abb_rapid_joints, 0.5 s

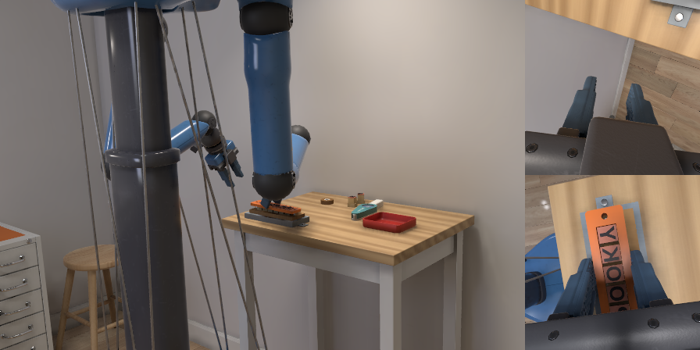R joints -29 -4 110 25 -90 123, 369 54 56, 1 48 -88, 100 0 1, 41. L joints 2 -25 136 0 -78 -93, 389 227 105, 53 2 -85, -85 2 -53, 37. Torso joints 698. Base. Camera -938 -1134 475, 72 67 -19, 68 -74 -4
T_ROB_R: MoveAbsJ [-29.5,-3.7,110.1,24.6,-90.5,123.2], vmax, fine, tool0;
T_ROB_R: g_MoveTo 40.8;
T_ROB_L: MoveAbsJ [1.9,-25.2,135.5,-0.2,-78.2,-92.7], vmax, fine, tool0;
T_ROB_L: g_MoveTo 36.9;
Set_torso [698.3];
Set_base [0.0,0.0,0.0];

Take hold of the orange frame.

T_ROB_R: MoveAbsJ [-29.6,-3.6,108.1,24.5,-89.2,122.8], vmax, fine, tool0;
T_ROB_R: g_MoveTo 30.8;
T_ROB_L: MoveAbsJ [2.0,-25.1,135.5,-0.2,-78.2,-92.7], vmax, fine, tool0;
Set_base [0.1,0.0,0.0];
